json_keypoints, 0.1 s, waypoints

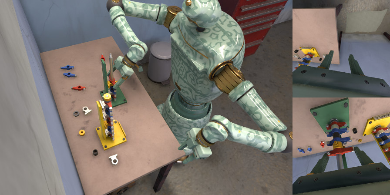R 524 -100 159, 67 2 -74, -2 100 1, 81. L 403 403 178, 41 -8 -91, 21 98 1, 48. Base. Camera 759 621 1018, -32 -51 -80, -90 44 8
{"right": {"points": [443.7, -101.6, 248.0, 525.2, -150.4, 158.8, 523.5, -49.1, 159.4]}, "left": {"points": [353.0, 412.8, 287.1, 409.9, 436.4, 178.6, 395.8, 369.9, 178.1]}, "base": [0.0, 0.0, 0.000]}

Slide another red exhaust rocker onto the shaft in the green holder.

{"right": {"points": [444.7, -103.1, 246.7, 526.2, -164.1, 157.0, 523.5, -37.9, 157.7]}, "left": {"points": [353.5, 411.7, 287.1, 410.3, 435.4, 178.6, 396.2, 368.8, 178.0]}, "base": [0.5, -0.5, 0.001]}
